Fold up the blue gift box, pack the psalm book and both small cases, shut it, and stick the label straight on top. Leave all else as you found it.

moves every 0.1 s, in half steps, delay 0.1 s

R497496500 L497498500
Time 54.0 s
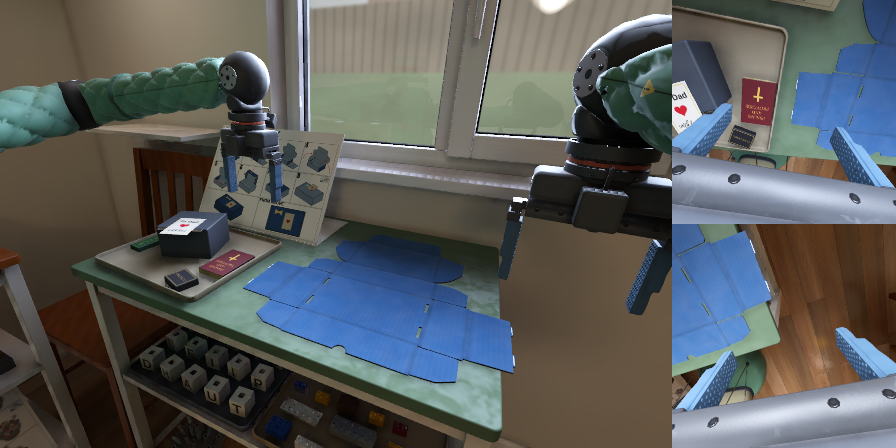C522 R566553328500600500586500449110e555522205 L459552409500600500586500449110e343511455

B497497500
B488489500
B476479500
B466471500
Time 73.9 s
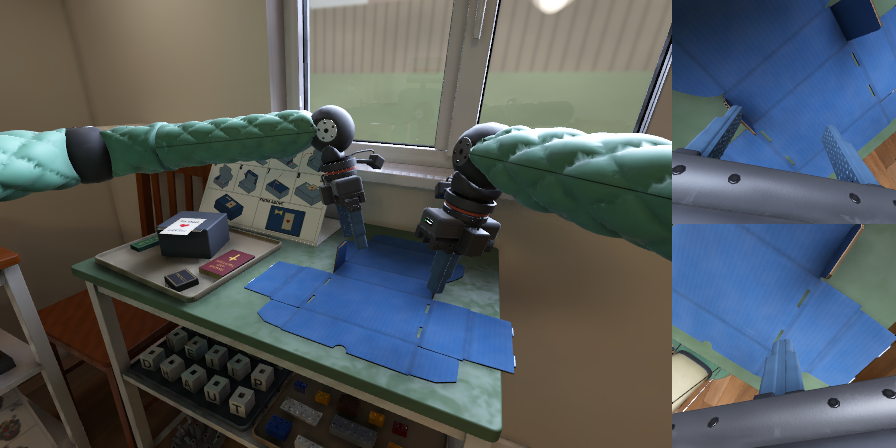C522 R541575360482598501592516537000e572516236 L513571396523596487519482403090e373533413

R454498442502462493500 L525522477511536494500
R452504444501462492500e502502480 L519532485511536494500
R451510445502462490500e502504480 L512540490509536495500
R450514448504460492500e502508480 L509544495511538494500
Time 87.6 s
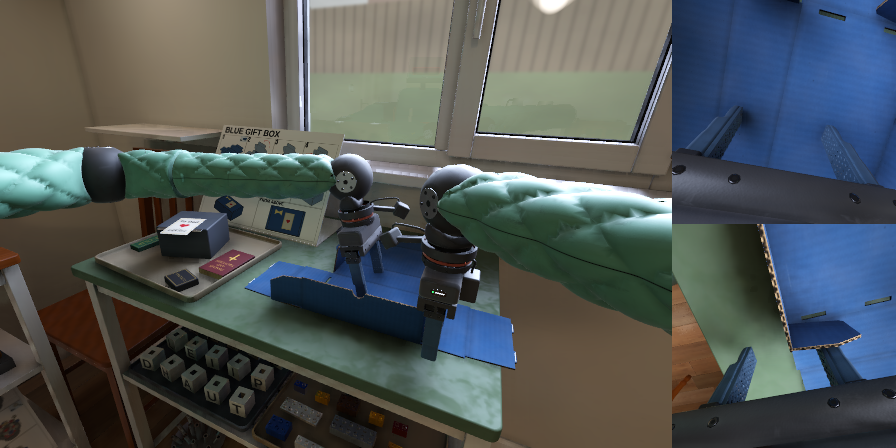C522 R538587348500600501540499592066e573520226 L521592392524597489459500409089e382542410

R466498540500500500475e493496559
R465498533
R465496523500500500485
R471496508
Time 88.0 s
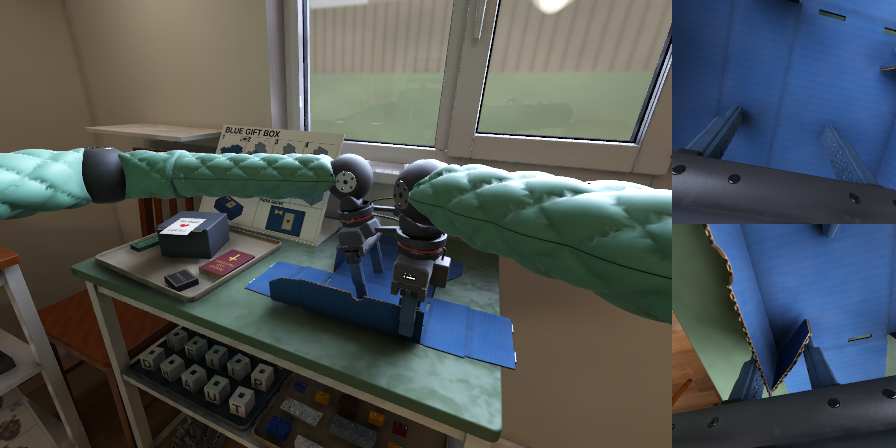C522 R531588356500600500540500591029e572519237 L521592392524597489459500409089e382542410

R473496501502500499484
R481498495
R486498496503500500494
R490498500503500500495
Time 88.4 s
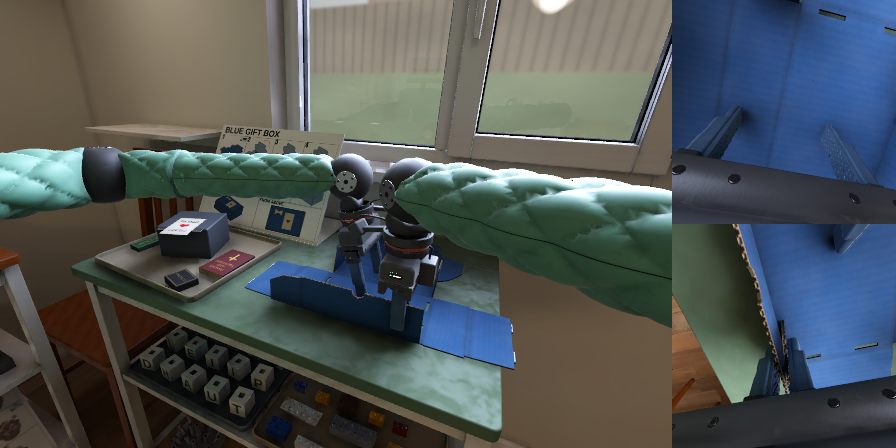C522 R528587355501600499540500591009e572519239 L521592392524597489459500409089e382542410

R493498503
R494498505501498502500
hold
hold
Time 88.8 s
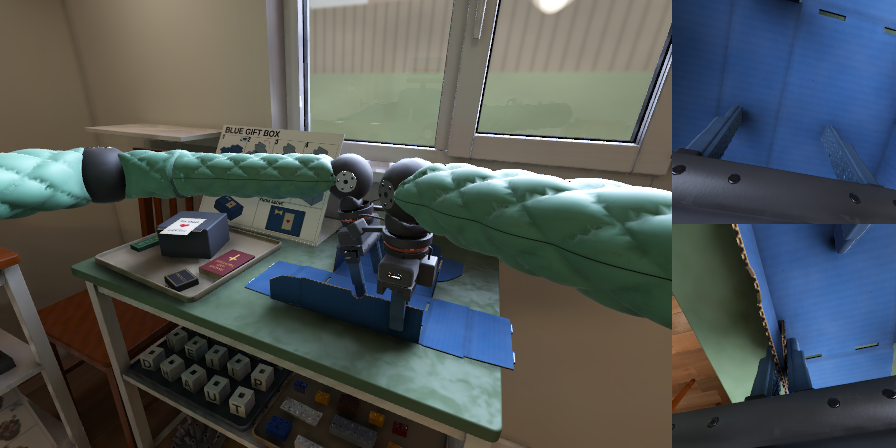C522 R527587355501600499541501591009e572519239 L520592392524597489458500409089e382542410

L499510496
L495496494500500500461
L477466485501500502500
R496498501 L456434477502500506500
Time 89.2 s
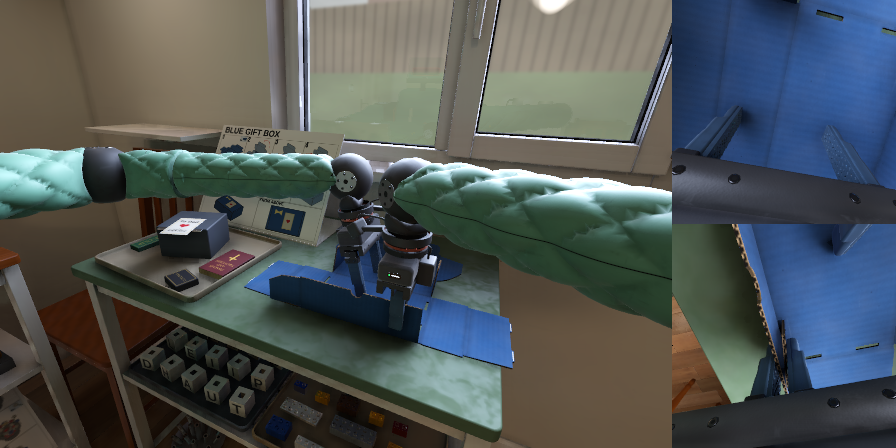C522 R527587356500600499540500591009e572519239 L520591391523597489458500409090e381542410

R505498493 L439414469505500509500e478452510
R512498490 L436426462505500509500e475456510
R523498487 L430446451505500509500e472468510
R526500487e499508498 L422470442503500510500e469480509
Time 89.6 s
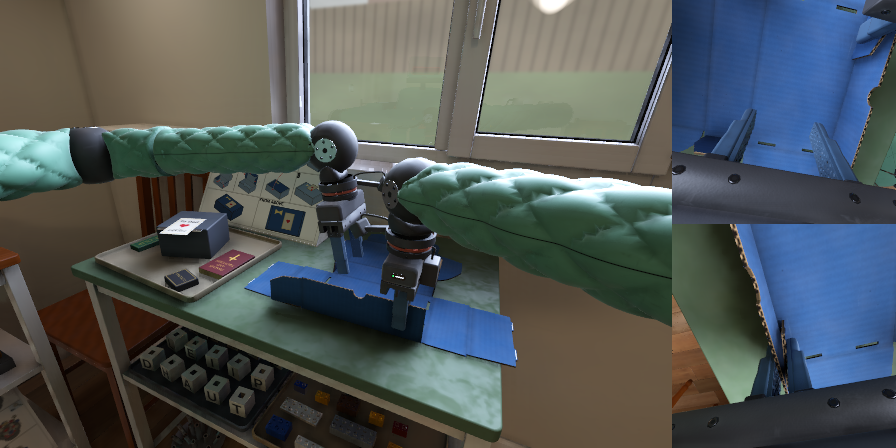C522 R529587355500600500540499592009e572518237 L508576385518598493459501409051e375533413

R524498488 L420480439503500510500e469484509
R515498490 L417486435503500510500e472486507
R508498494 L420486436503498510500
L419492434503498510500
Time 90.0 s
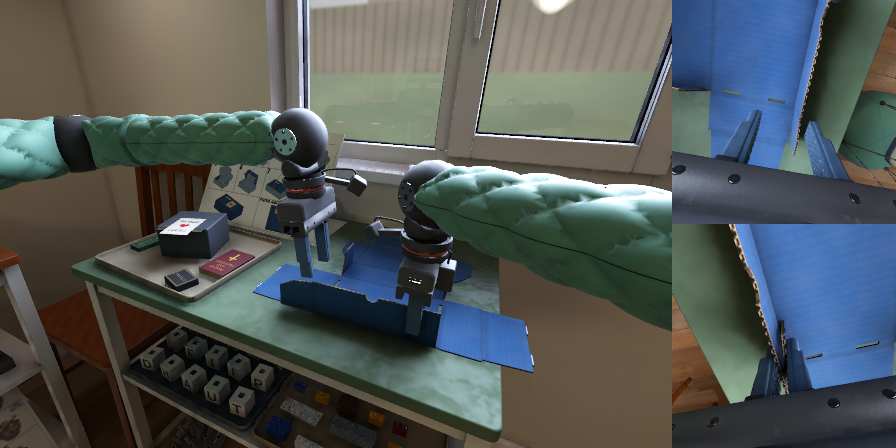C522 R533587353500600500540500592009e572519233 L492573372511599496459501409050e367527415

L427510441503500510500
L440536454503500510500
L462566472502500512500
L483582491503500510500e513536497
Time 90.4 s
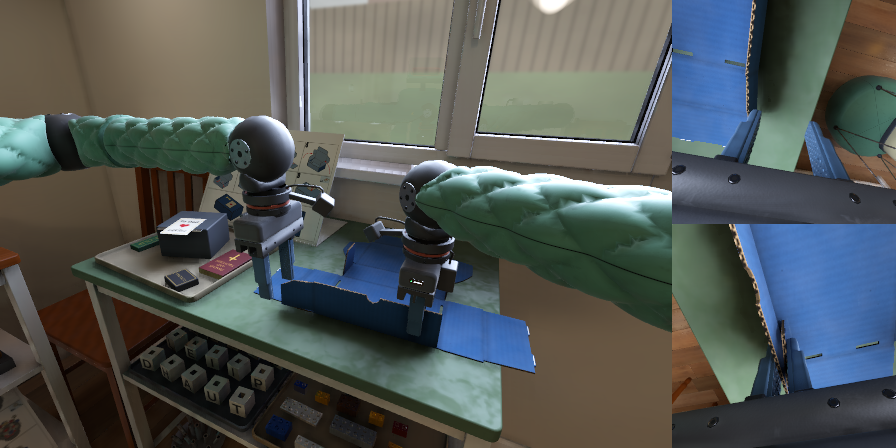C522 R534587353500600500540500592009e572519233 L478577361504600499459501409050e362527416

L499558508
L509518521501500502505
L517498527
L525496531500500500512
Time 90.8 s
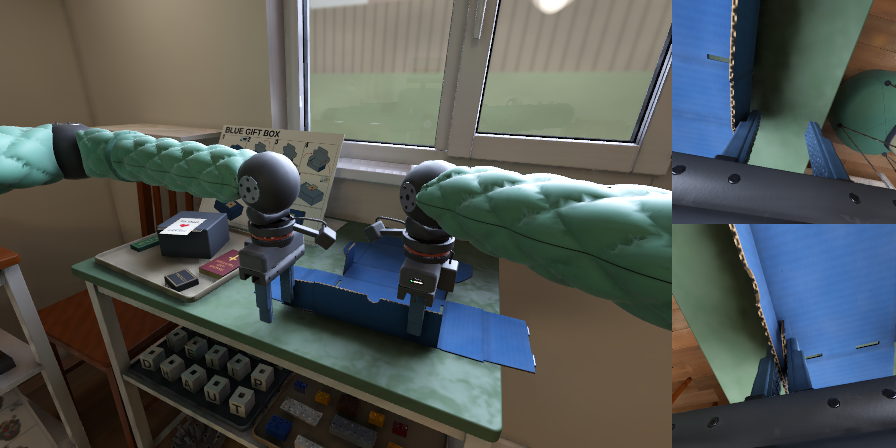C522 R534587353500600500540500592009e572519233 L479588364500600500459500409055e363531416

L537498530
L547498524500500500504
L550498514
L550496508500500500491
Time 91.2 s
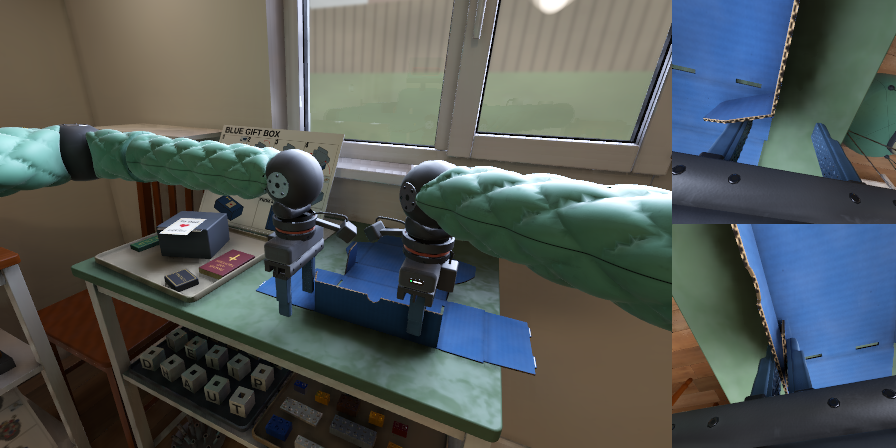C522 R534587353500600500541500591009e572519233 L487588369500600500459500409066e368532415

L552496504
L552496502502500499472e553504483
L544498498e549498484
L535498492500500497481
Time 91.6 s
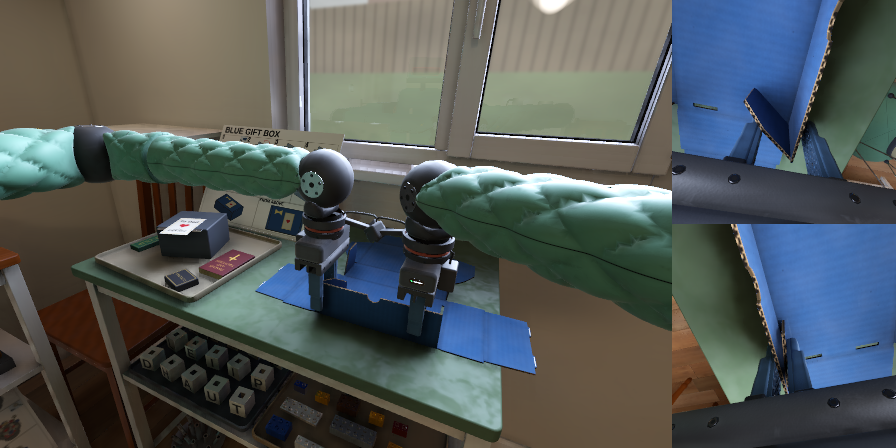C522 R534587353500600500540500592009e572519233 L498587370500600500459500409038e378532412

L524498488
L515494483500500500487
L505496481
L499496486502500499495
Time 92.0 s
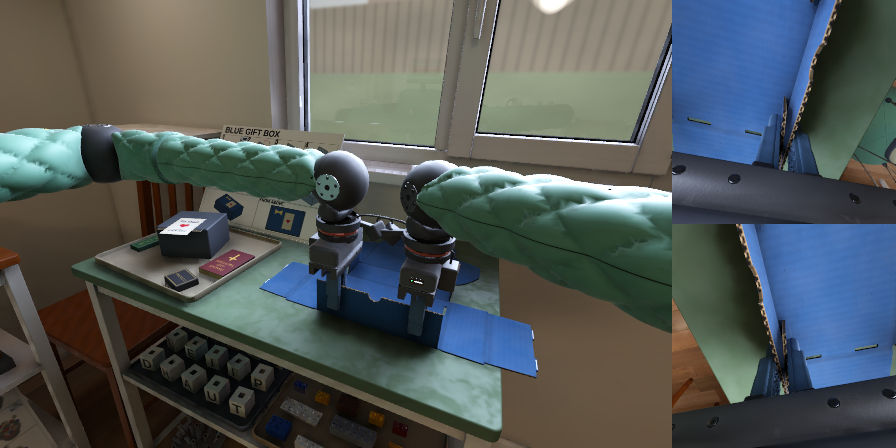C522 R534587353500600500541500591009e572520233 L503588367500600500459500409010e384531410

L497498493500500497495
L499498498499502498525
L497498505
L492498512499502498540
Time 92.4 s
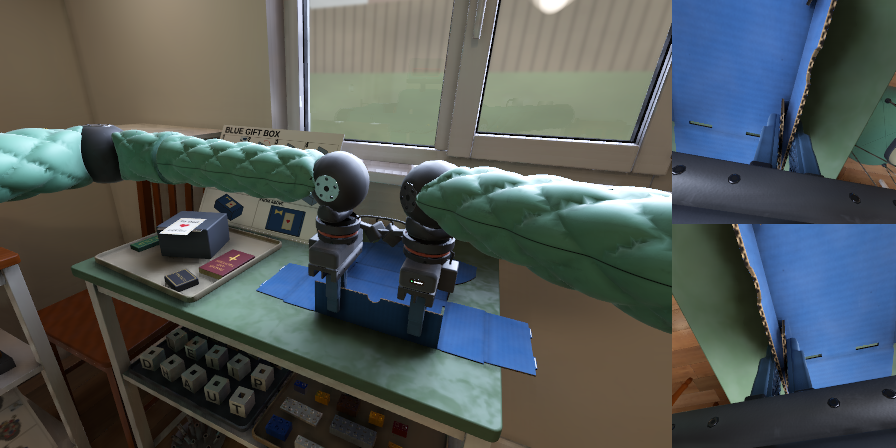C522 R534587353500600500540500592009e572520233 L503588367500600500459500409023e384531409

L477496519500500500532
L461496521500500500518
L443496522
L435494521e443500518
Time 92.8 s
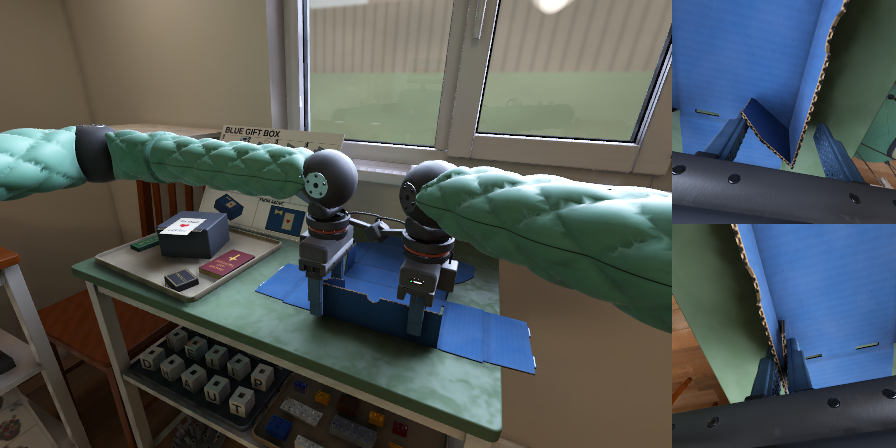C522 R534587353500600500540500592009e572520233 L497588371500600500459500409070e379531411

L453480515e465492510
L481464508
L495458504500496503500
L497456505499490506460
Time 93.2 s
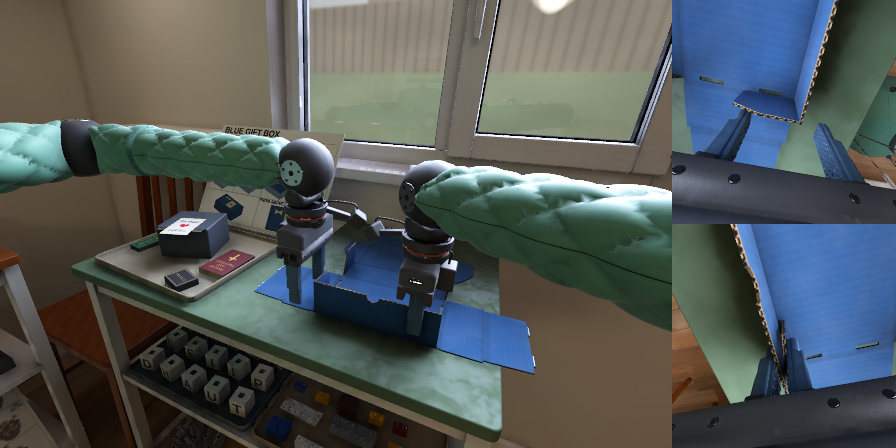C522 R534587353500600500540500592009e572519233 L490583374500600500459500409070e370529414

L494458505496480511500
L492458506494472515500
L496458511493468516500
L500460516492466519500
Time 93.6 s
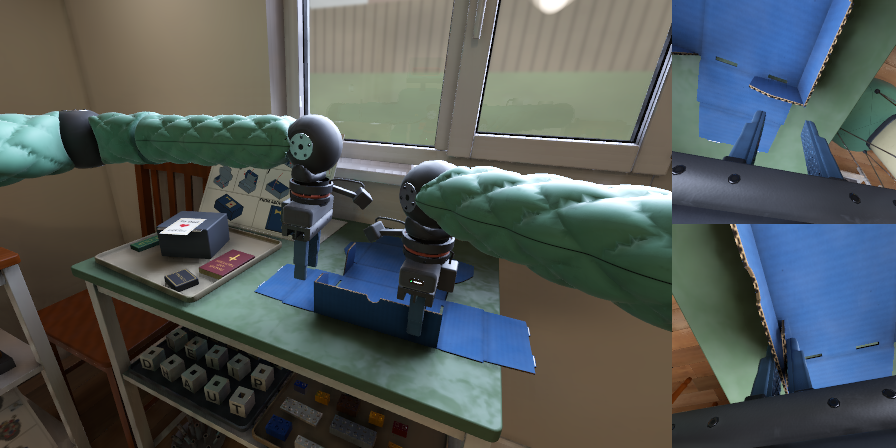C522 R534587353500600500540500592009e572519233 L489574375492600496475494403031e372525414

L505472522492468519500
L510482528494468518500e537494488
L515494532494468518500e538496487
L517498530494466518500e537484486
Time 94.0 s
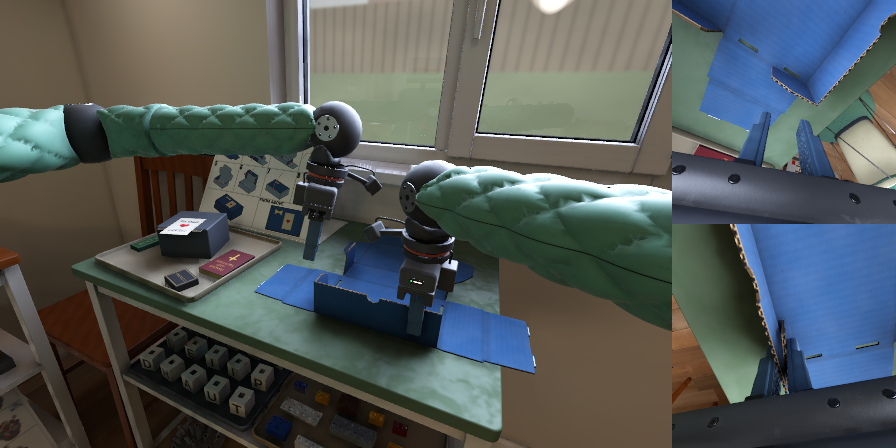C522 R534587353500600500540500592009e572519233 L491570380481597488499487401030e377522412

L517502530494466518500e536476484
L517500530493468516500e543484483
L517502530493468516500e542504485
L515504532494466518500e545496482
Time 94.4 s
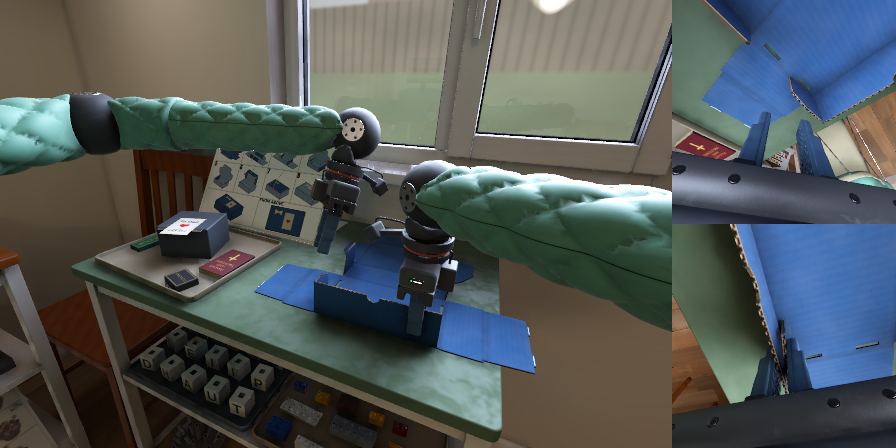C522 R534587353500600500540500592009e572519233 L495570387472593477525484405030e383517409

L517504530494468518500e549486478
L517500527495468517500e545494479
L518500529494468518500
L517502530493468516500
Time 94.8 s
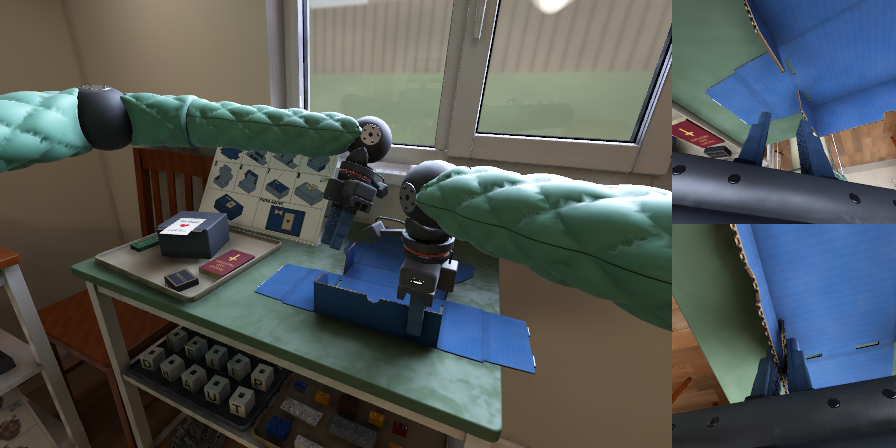C522 R534587353500600500540500592009e572519233 L500572393467588465549485414030e390514406

L518504532493468516500
L519502531494466518500
L520502528494468518500
L520502528494468518500
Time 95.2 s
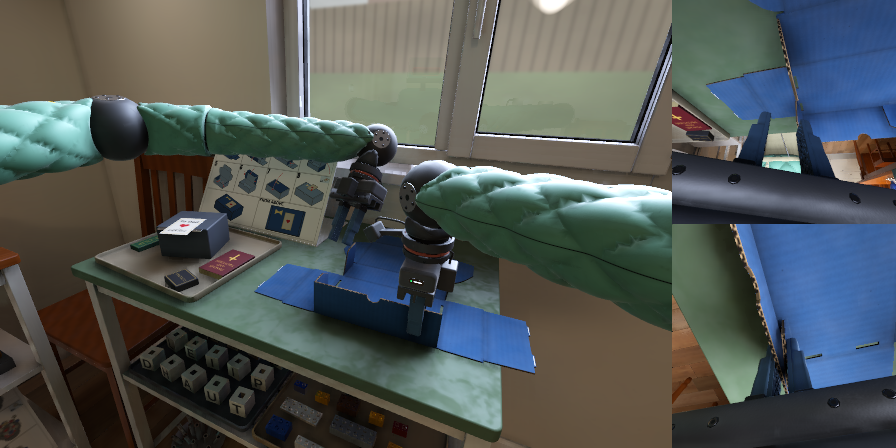C522 R534587353500600500540500592009e572519233 L504573400466581452570488430030e397518403

L518500529494468518500e555528469
L518502529494468518500e559526465
L519502531494466518500e564526462
L518502526494470515500e563526460
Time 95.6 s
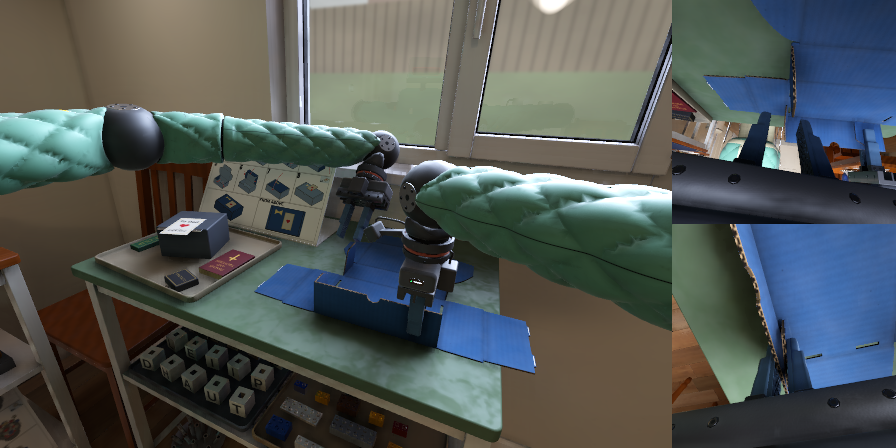C522 R534587353500600500540500592009e572519233 L509573406468574441586496449030e405521399

L511498517496480508500
hold
hold
hold
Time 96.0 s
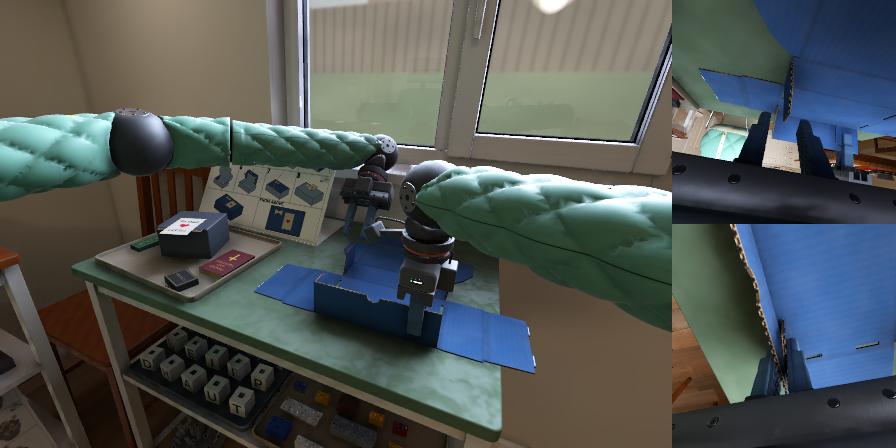C522 R534587353500600500540500592009e572519233 L511574410472571435591500459030e410523396

L487536490500498500500
L478568482500496500500
L479568483
L490540488e512526493
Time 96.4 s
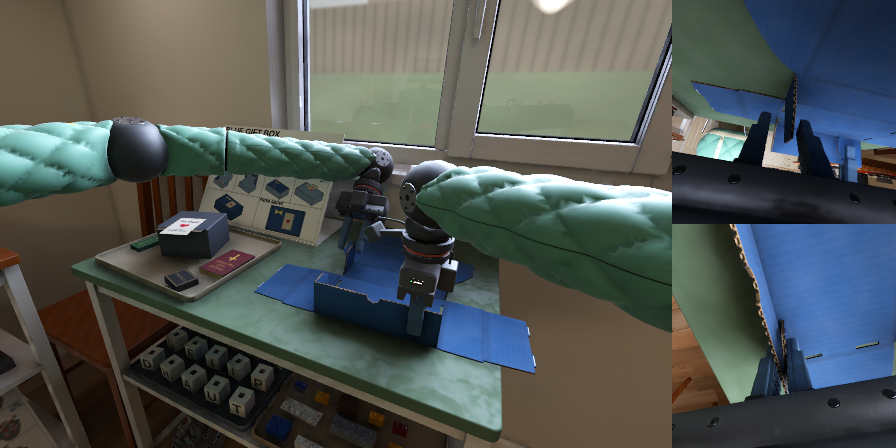C522 R534587353500600500540500592009e572519233 L509583407472571435592500461030e406527398

L497518493e522516485
hold
hold
hold
L496498501500500500470
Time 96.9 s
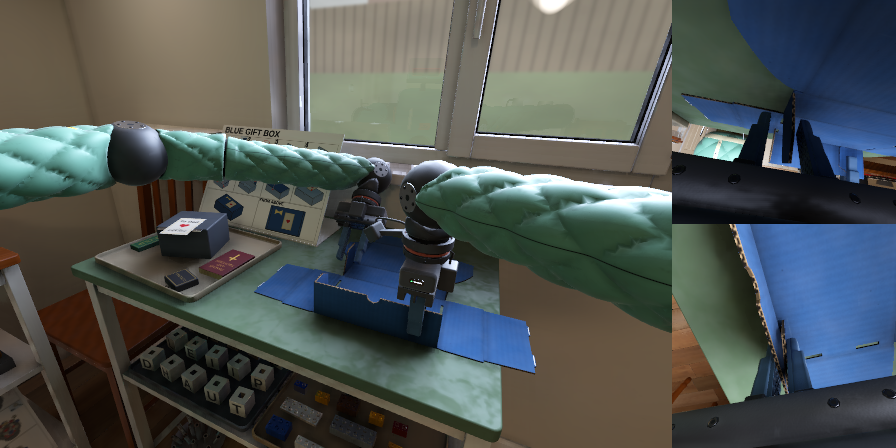C522 R534587353500600500540500592009e572519233 L509587406473571435592500461030e405529399

hold
hold
L497496497
R500498503500500500525 L496496498
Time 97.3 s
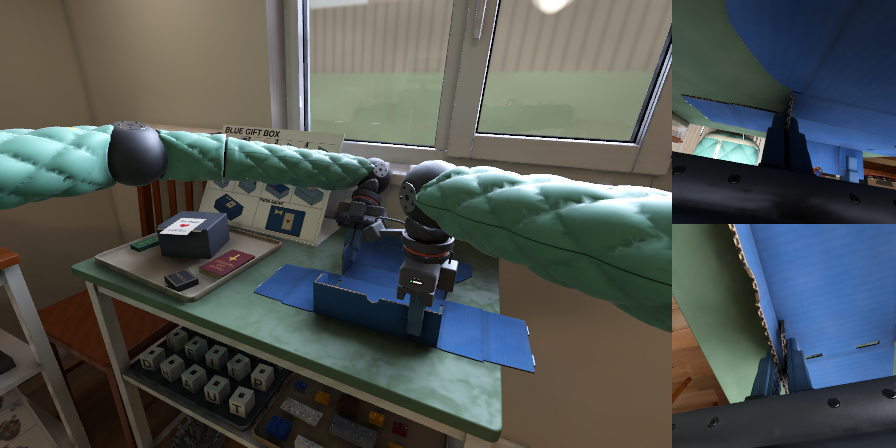C522 R534587353500600500540500592009e572519233 L509587407473571435592500461003e405529399

R503498507500498500500
R515498506500496500540 L495494497509500498500
R530496496500498500533 L495492494522500492500
R545496482500500500518e502504483 L495490491533500487500
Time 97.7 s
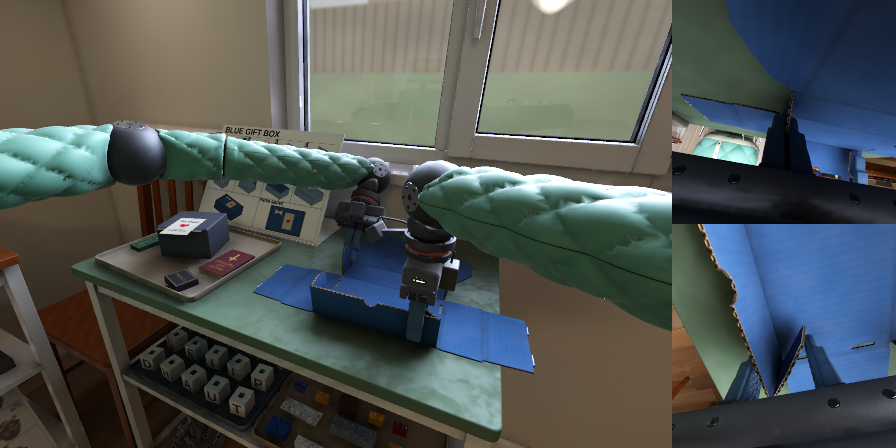C522 R535588354500600500539500592052e572520233 L508587406473572436592500461002e404528400

R556494471e504504466 L494490489536500484500
R550490470e504504466 L494490489537500483500
R523484481 L492490491536500484500
R503478495502502499500 L492492491537500486500
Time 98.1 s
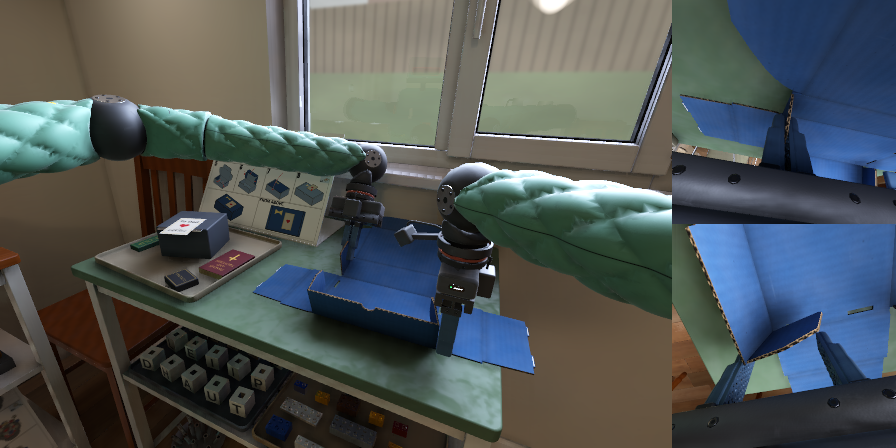C522 R546587349500600500539500592070e573520225 L508585404481588456592500462002e394516404

R497474500506506501500 L492494491537500486500
R496472498510514502478 L494492489537502486500
R497474497515524506500 L494494489536502484500
R497474500520530509500 L493494488537502486500
